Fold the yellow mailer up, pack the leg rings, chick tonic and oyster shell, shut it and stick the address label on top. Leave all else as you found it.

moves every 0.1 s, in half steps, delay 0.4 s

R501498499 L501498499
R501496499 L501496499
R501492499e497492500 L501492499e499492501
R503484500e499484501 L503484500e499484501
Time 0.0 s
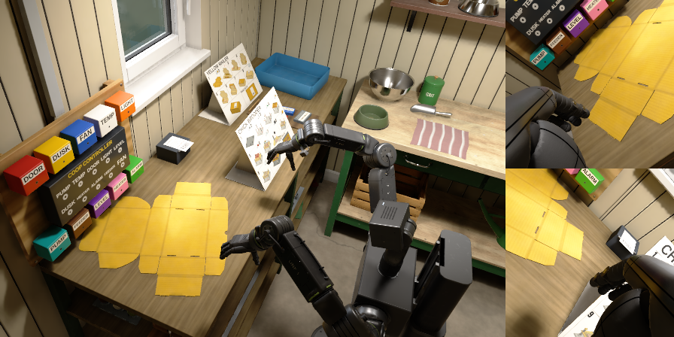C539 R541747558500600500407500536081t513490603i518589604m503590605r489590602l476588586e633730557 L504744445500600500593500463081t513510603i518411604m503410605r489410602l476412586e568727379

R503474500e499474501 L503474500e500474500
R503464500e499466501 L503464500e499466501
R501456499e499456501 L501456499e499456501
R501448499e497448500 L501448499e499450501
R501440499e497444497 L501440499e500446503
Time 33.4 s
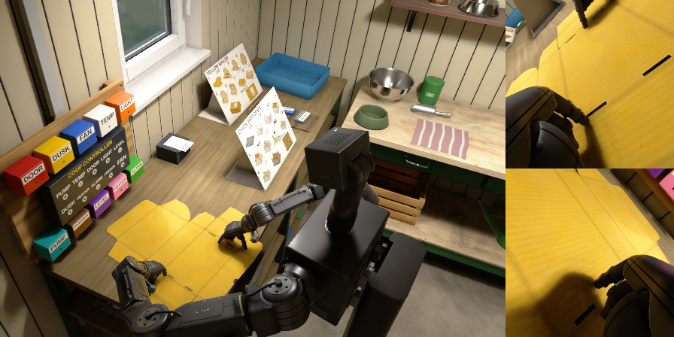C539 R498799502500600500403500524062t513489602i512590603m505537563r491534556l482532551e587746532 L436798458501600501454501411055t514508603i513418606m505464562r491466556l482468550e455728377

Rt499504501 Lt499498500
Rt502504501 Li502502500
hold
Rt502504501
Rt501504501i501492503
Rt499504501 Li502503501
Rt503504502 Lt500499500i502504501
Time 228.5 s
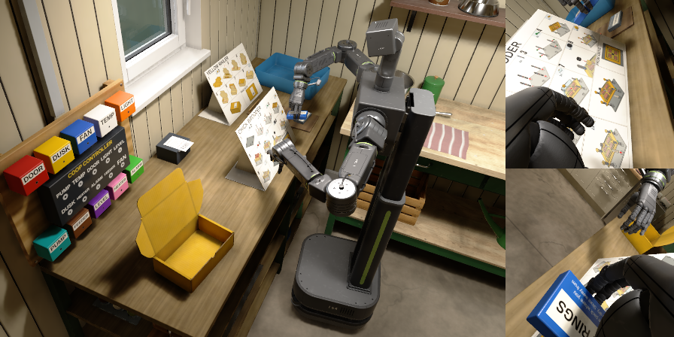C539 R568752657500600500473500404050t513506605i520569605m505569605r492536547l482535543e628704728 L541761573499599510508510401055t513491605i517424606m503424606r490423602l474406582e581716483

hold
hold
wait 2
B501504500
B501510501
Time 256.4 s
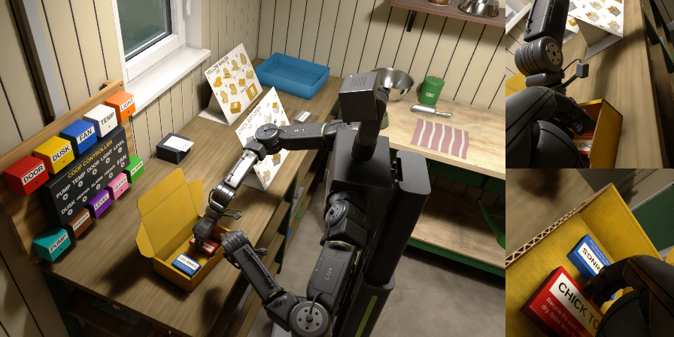C539 R472794497486598510445500416045t513509604i521566605m505566605r492536547l482535543e530728572 L500761463499599510512510401055t513491605i517424606m503424606r490423602l474406582e543716375

R501502501t500507500i500497500m500496500
Rt501500500i500499500m500499500
Rt500499500i500501500m500501500
Rt500499500i500502500m500502500
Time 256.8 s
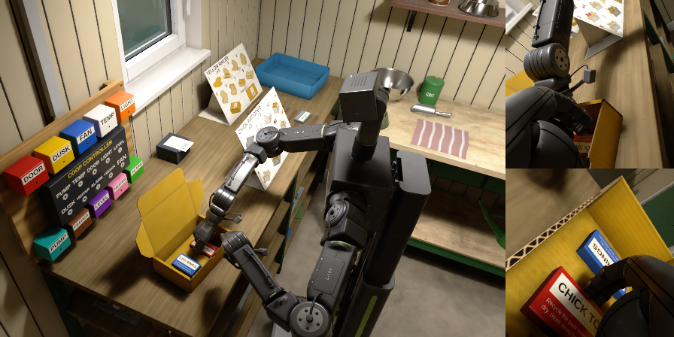C539 R472797497485598510445500416045t512508604i521566605m505566605r492536547l482535543e531730571 L500761463499599510512510401055t513491605i517424606m503424606r490423602l474406582e543716375

Rt500499500i500503500m500502500
Rt500498500i500504500m500503500
Rt500494500i500510500m500508500r500500501l500500502
Rt500496500i499511500r500498505l500499503
Rt500498500i499511500r500499504l500498505
Ri499507500
R501492501r500498503l500500502
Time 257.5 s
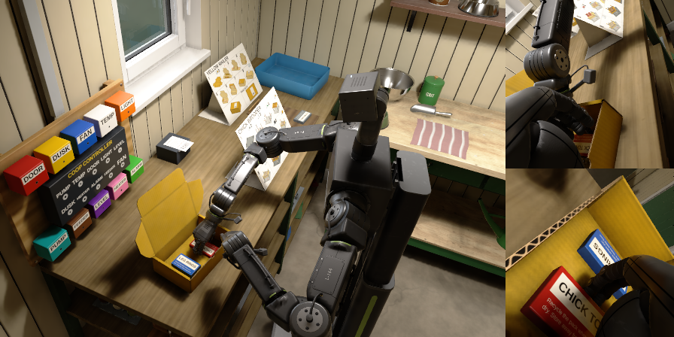C539 R472797497485598510445500416050t512506604i521568605m505569605r492536547l482535543e531730571 L500761463499599510512510401055t513491605i517424606m503424606r490423602l474406582e543716375

R501478501i500501500r500498503l501500501
R503450503i500497500l501500501
R503420503i500495500e490454518
R504392501r500501501l500500502e489438523
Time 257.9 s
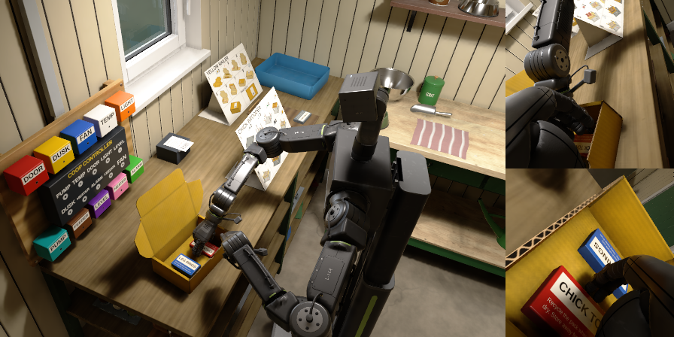C539 R472797497485598510445500416063t512502604i520580605m505576605r492535551l482533547e531730571 L500761463499599510512510401055t513491605i517424606m503424606r490423602l474406582e543716375

R504376504e489430523
R518382519499500499500e500436537
R539406546496500496500r500500501
R562432574494500494500
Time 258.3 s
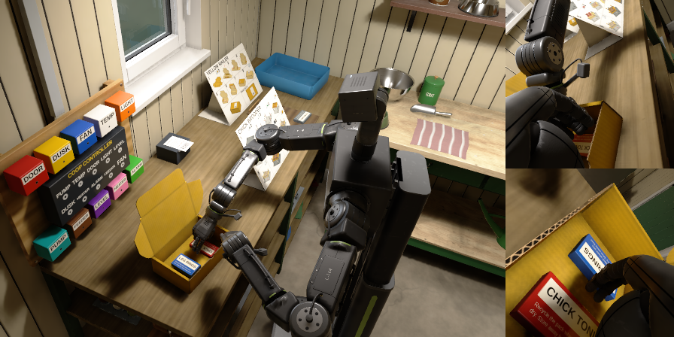C539 R472791497485598510445500416063t512502604i519579605m505576605r492533554l482533549e530727573 L500761463499599510512510401055t513491605i517424606m503424606r490423602l474406582e543716375

R579452594493502493500
R586462604493502493500
R588468607493502493500
R591470607493500493500e595476603
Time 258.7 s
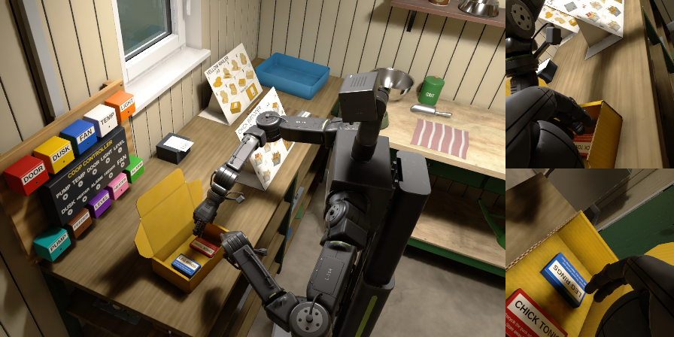C539 R474771500485599509445500416062t512502604i519577605m505576605r492534555l482533550e530716579 L500761463499599511512511401055t513491605i517424606m503424606r490423602l474406582e544716375

R591470607493500493500
R591470607492500491500
R590472608492502491500
R590472608492502491500
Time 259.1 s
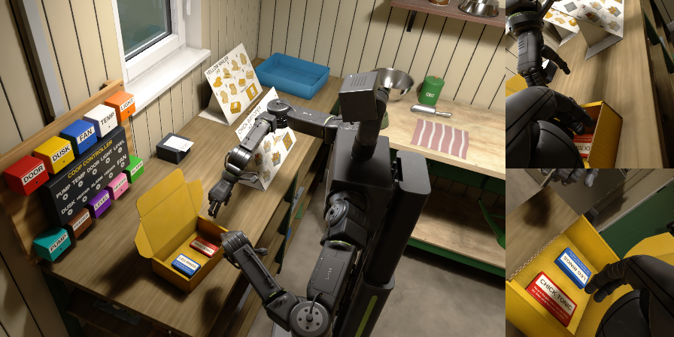C539 R487764516488599505444498417062t512502604i519577605m505576605r492533556l482533550e542713598 L500761463499599510512511401055t513491605i517424606m503424606r490423602l474406582e544716375

R590470608493500493500
R583472598494500491500
R569478581496500493500
R546484555
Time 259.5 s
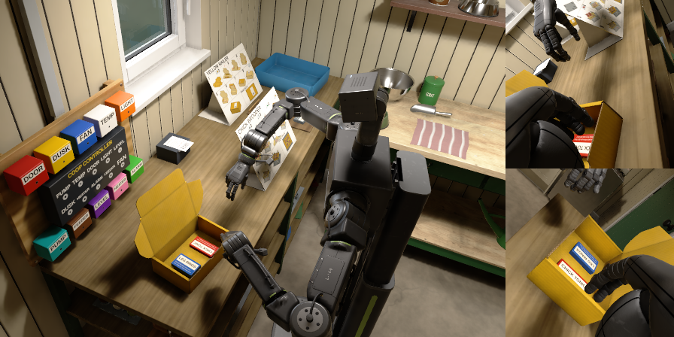C539 R502759533492600500444496417062t512502604i519577605m505576605r492533556l482533550e561709613 L500761463499599510512511401055t513491605i517424606m503424606r490423602l474406582e544716375

R525492528497500497500
hold
R503500503
hold
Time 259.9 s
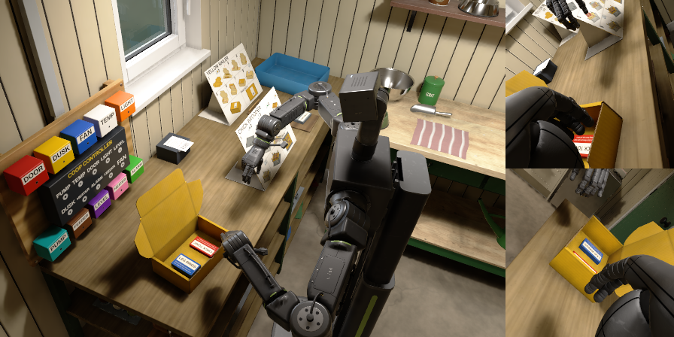C539 R516754550495600497443495418062t512502604i519577605m505576605r492533556l482533550e584706622 L500761463499599510512510401055t513491605i517424606m503424606r490423602l474406582e543716375

hold
hold
hold
R503500500
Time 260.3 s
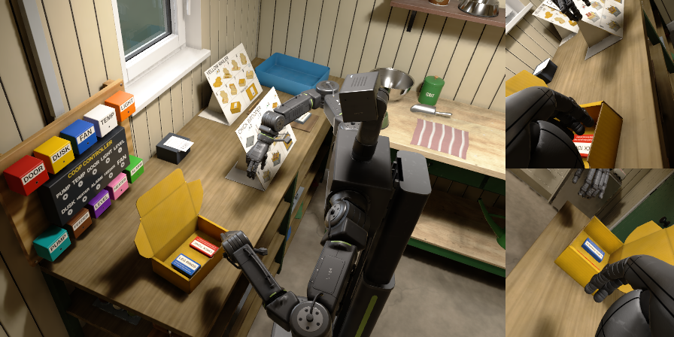C539 R519753554497600495443494418062t512502604i519577605m505576605r492533556l482533550e589706623 L500761463499599510512510401055t513491605i517424606m503424606r490423602l474406582e543717375

R503500503
hold
hold
R503500500
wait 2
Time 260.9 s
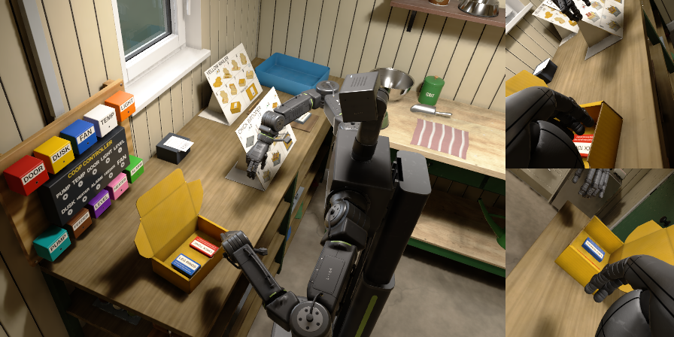C539 R519753554497600495443494418062t512502604i519577605m505576605r492533556l482533550e589706623 L500761463499599510512510401055t513491605i517424606m503424606r490423602l474406582e543716375

B500497497
B500488489
B499476476
B498463463
B497452452
B497444445
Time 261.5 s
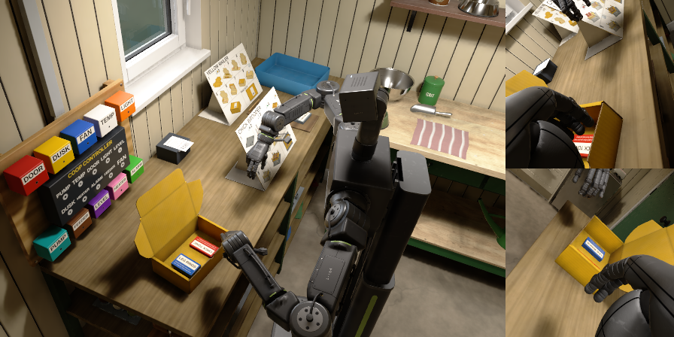C539 R519753554497600495443494418062t512502604i519577605m505576605r492533556l482533550e590706623 L500761464499599510512511401055t513491605i517424606m503424606r490423602l474406582e543716375

R504500504500500500500 B497439440
B496438438
B496439438
B496443442
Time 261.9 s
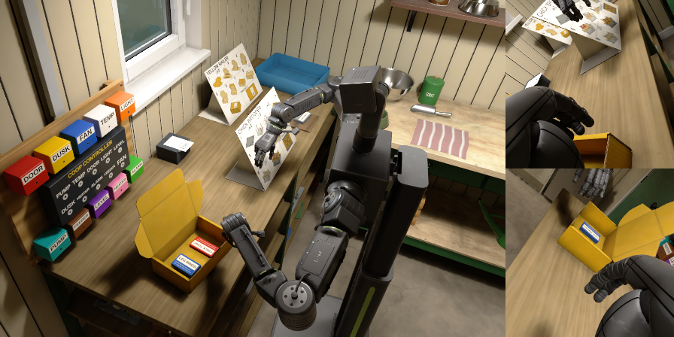C539 R529753575496600496435495424062t512502604i519577605m505576605r492533556l482533550e607706637 L502761487500599511502511401055t513491605i517424606m503424606r490423602l474406582e536717395

B497449449
B497458459
B498470470
B499483483
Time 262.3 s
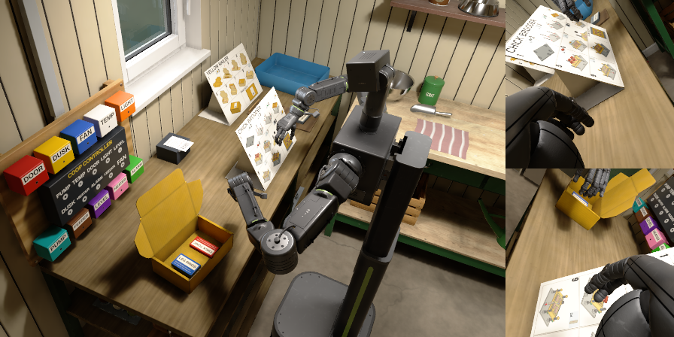C539 R553754612496600497423495436062t512502604i519577605m505576605r492533556l482533550e640706659 L511761530502599510485510402055t513491605i517424606m503424606r490423602l474406582e528716432

hold
hold
R497498494
hold
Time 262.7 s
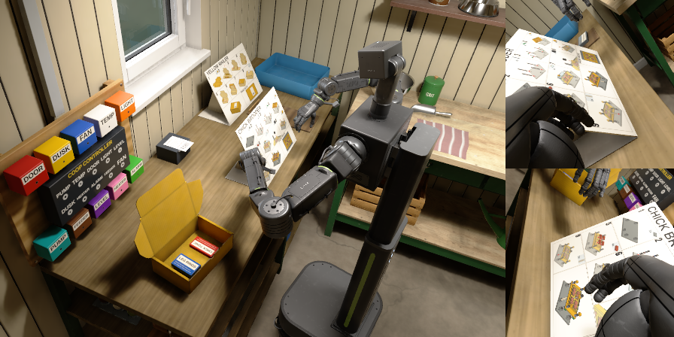C539 R575754635495600497416494447062t512502604i519577605m505576605r492533556l482533550e666706670 L523761559502600509473510404055t513491605i517424606m503424606r490423602l474406582e527716459

hold
hold
hold
hold
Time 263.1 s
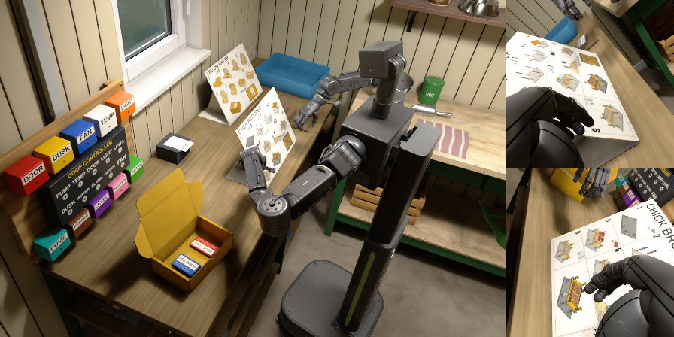C539 R576753635496600498415495447062t512502604i519577605m505576605r492533556l482533550e668706671 L522761559503599510472511405055t513491605i517424606m503424606r490423602l474406582e527716461

hold
R506504520500508500500t500495500i500505500m500505500
R512510547500516500500m500506500
R521518584500528500500
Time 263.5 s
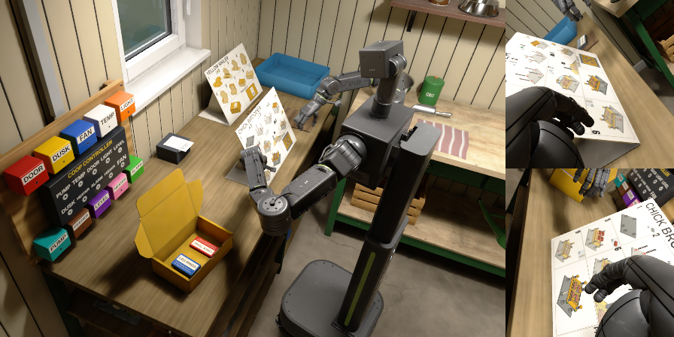C539 R576754636495600497415495447062t512502604i519577605m505576605r492533556l482533550e668706671 L523761560503599510472510405055t513491605i517424606m503424606r490423602l474406582e527717462

R526524609500538497500t500498500
R529526626500544497500
R529528632500548497500
R527530633501548499500
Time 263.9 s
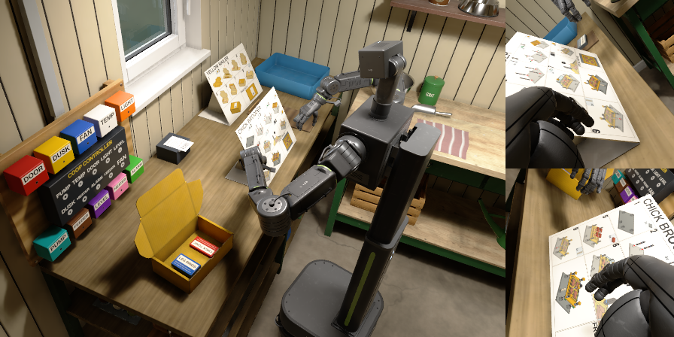C539 R577754638495600497413495450069t512499604i520580605m505580605r492533556l482533550e670706670 L523761560503599510472510405055t513491605i517424606m503424606r490423602l474406582e527716462

R526530632503548497500
R524532633503548497500
R522532633503548497500
R519532633501548499500
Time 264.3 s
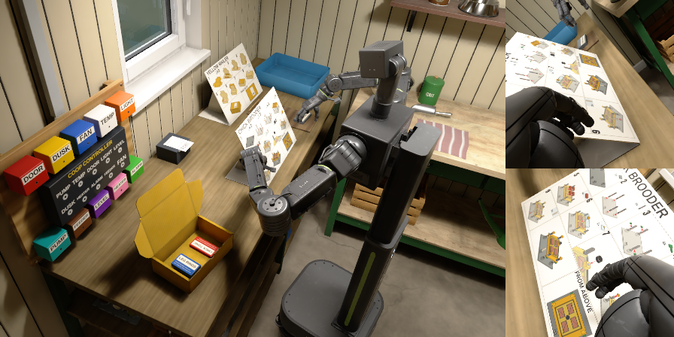C539 R581759658496600498404496472073t512497604i520581605m505582605r492533556l482533550e678705667 L523761560503599510472510405055t513491605i517424606m503424606r490423602l474406582e527716462

R515532632501548499500
R512534632500550497500
R509536632501550496500
R509536632503550497500e448512521
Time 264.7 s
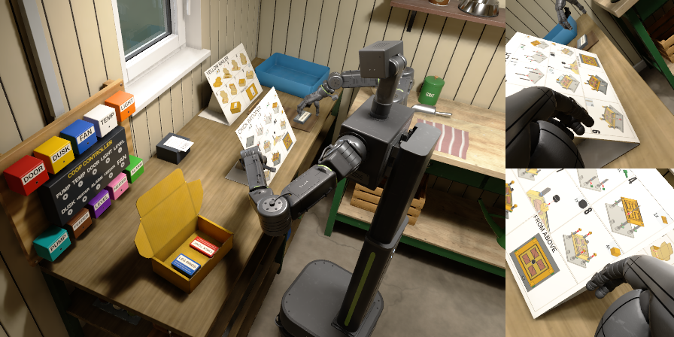C539 R585764681497600499400497500073t512497604i520581605m505582605r492533556l482533550e680706666 L523761560503599510472510405055t513491605i517424606m503424606r490423602l474406582e527717462

R509538626503548497500e442512521
R506548600504538499500
R504556569503528497500
R503546537
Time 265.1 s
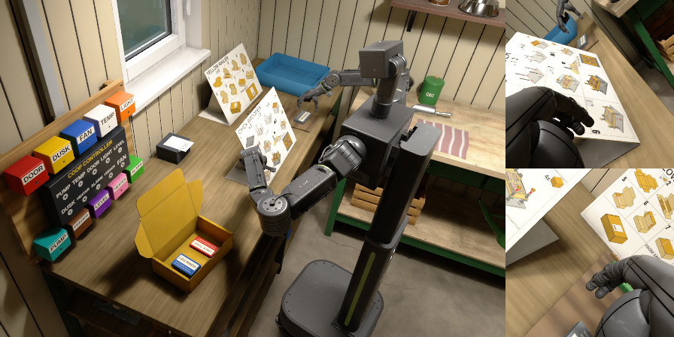C539 R587770703499600499404499528073t512497604i520581605m505582605r492533556l482533550e675708668 L523761560503599510472510405055t513491605i517424606m503424606r490423602l474406582e527716461

hold
hold
hold
R500498497501500501500
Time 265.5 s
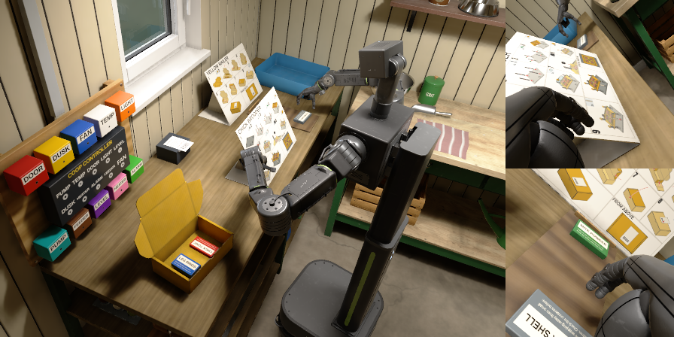C539 R588778722500600499413500549073t512497604i520581605m505582605r492533556l482533550e667710671 L523761560503599510472510405055t513491605i517424606m503424606r490423602l474406582e527716461

hold
hold
hold
hold
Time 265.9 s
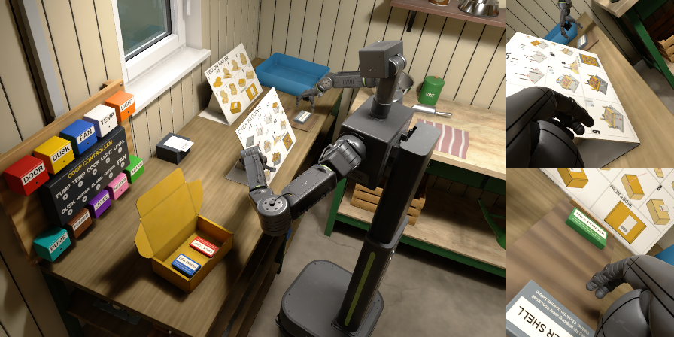C539 R589781724501600500414501552073t512497604i520581605m505582605r492533556l482533550e665711671 L523761560503599510472510405055t513491605i517424606m503424606r490423602l474406582e527716461

hold
R500498497
hold
R499498496
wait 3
R500508497
R499522496
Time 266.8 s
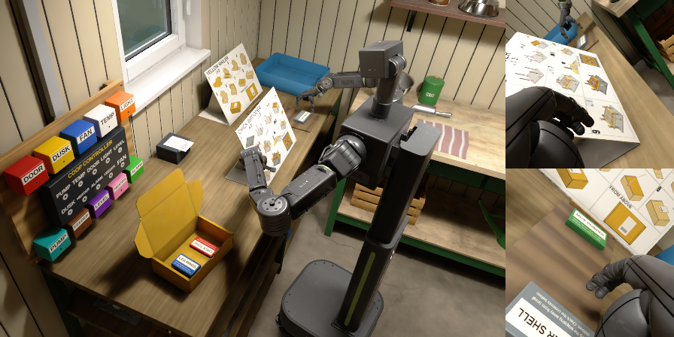C539 R588781724500600500414500552073t512497604i520581605m505582605r492533556l482533550e665711671 L523761560503599510472510405055t513491605i517424606m503424606r490423602l474406582e527716461

R496542493
R492556491500498500500
R493558493
R496548496
R500534497
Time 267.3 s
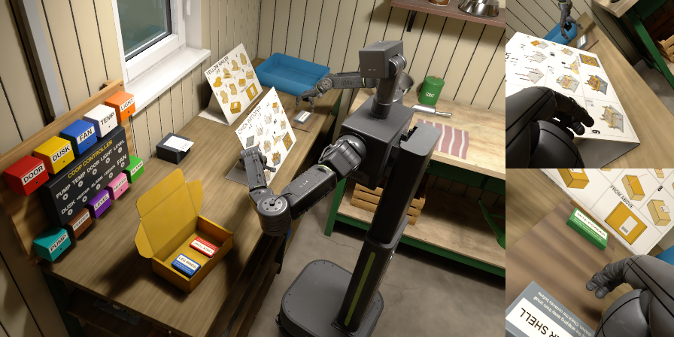C539 R588783723500600500414500552073t512497604i520581605m505582605r492533556l482533550e664712671 L523761560503599510472510405055t513491605i517424606m503424606r490423602l474406582e527716461

R503522497
R503512497
hold
hold
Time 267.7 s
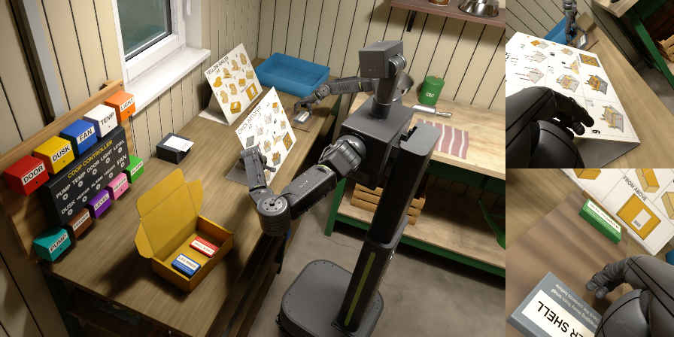C539 R587792723500600500414500551073t512497604i520581605m505582605r492533556l482533550e661716671 L523761560503599510472510405055t513491605i517424606m503424606r490423602l474406582e527716461

hold
Rt500503500i500497500m500497500
Rt500505500i500494500m500495500
Rm500495500
